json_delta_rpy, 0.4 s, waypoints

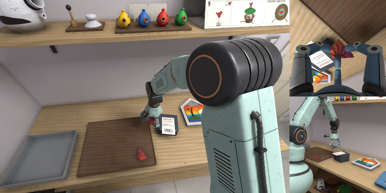R 449 98 108, -1 1 -100, 98 21 -1, 40, tips 0 -27 133, 24 15 132, -24 15 133. Base. Head -8 45. Camera 54 199 717, 70 -10 -71, -14 -99 0

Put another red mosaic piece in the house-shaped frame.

{"arm": {"position": {"x": 67.3, "y": -139.5, "z": 0.0}, "rotation": {"roll": -0.6, "pitch": -0.3, "yaw": -20.0}, "grip": 0.18, "thumb": {"thumb_x": 0.0, "thumb_y": 8.2, "thumb_z": -4.2}, "index": {"index_x": -8.4, "index_y": -5.6, "index_z": -4.5}, "middle": {"middle_x": 8.5, "middle_y": -5.6, "middle_z": -4.5}}, "base": {"forward": -0.1, "left": 0.0, "turn_left": 0.0}}
